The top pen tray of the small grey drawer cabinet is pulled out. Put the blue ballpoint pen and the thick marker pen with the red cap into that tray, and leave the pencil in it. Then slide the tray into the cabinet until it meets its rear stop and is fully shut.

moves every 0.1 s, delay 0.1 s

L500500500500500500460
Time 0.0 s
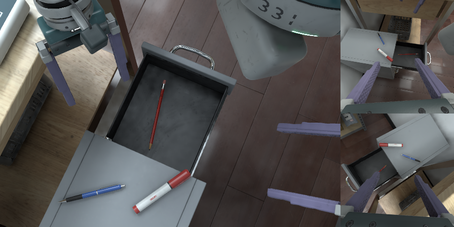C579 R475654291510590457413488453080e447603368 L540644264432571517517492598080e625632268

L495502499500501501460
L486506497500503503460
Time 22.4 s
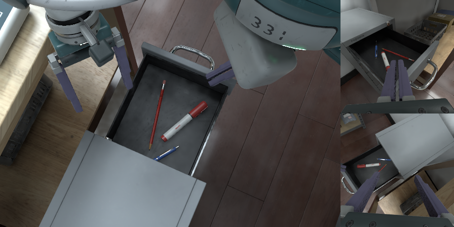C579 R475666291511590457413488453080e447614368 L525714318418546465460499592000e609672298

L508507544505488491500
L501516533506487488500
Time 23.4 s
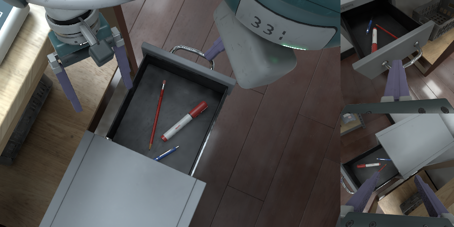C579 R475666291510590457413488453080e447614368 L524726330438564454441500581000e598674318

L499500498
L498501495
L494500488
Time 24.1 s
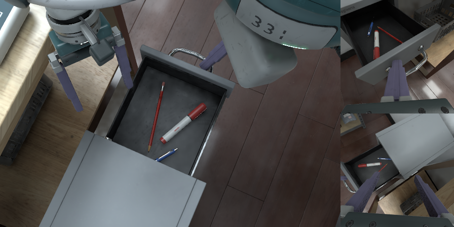C579 R475666292511590457413488453080e447614368 L519726320438565455441500581000e597675311

L477499450
L477499450
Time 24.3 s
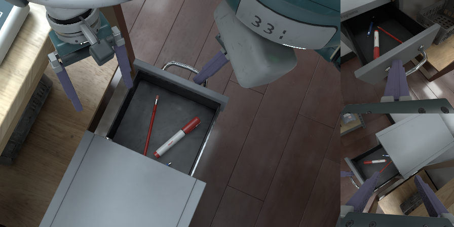C579 R475666291510590457413488453080e447614368 L515726311438565455441500581000e596675306

L478499452
L478499452
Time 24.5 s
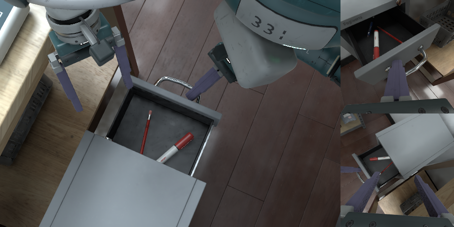C579 R475666291511590457413488453080e447614368 L511726302438565455441500581000e594674301

L478499452
L478499451
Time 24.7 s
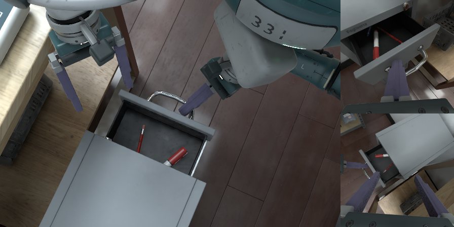C579 R475666291510590457413488453080e447614368 L507726293438565455441500581000e592673296

L479498453
L481498458
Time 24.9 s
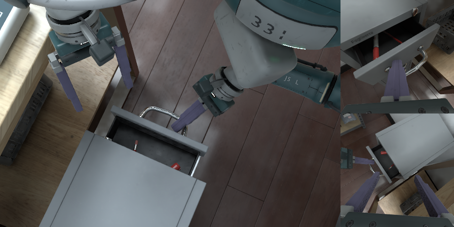C579 R475666291510590457413488453080e447614368 L503726284438565455441500581000e590671292

L484499464
L488499472
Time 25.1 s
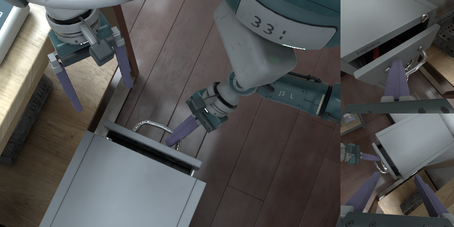C579 R475666291510590457413488453080e447614368 L500726277438565455441500581000e587670289

L491499480
L494499486
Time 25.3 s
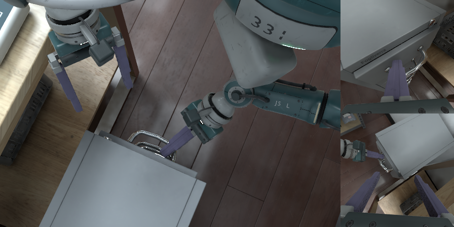C579 R475666291510590457413488453080e447614368 L498726273438564455441500581000e586669287

L496500491
L498500495
